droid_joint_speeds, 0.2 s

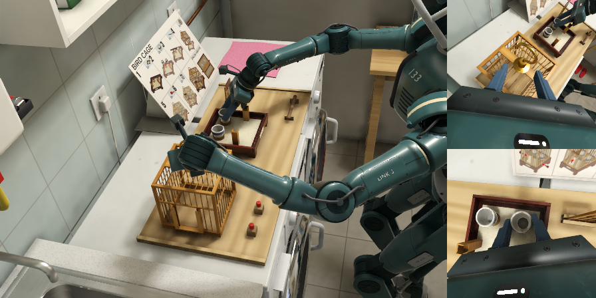R joints 78 17 -78 65 -122 62 31, 677 -53 928, 54 18 -82, 35 -94 2, 41. L joints 75 45 -33 54 -90 93 -53, 620 361 1095, 38 -60 -70, -85 -53 -1, 54. Torso joints 376. Base. Camera 220 1127 1852, 29 -70 -65, -95 -30 -9

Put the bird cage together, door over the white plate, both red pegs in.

[-0.05, -0.01, -0.02, -0.02, -0.03, -0.05, 0.01, 0.66, 0.00, 0.00, 0.00, 0.00, 0.00, 0.00, 0.00, 0.51, 0.000, 0.000, 0.000, 0.00]
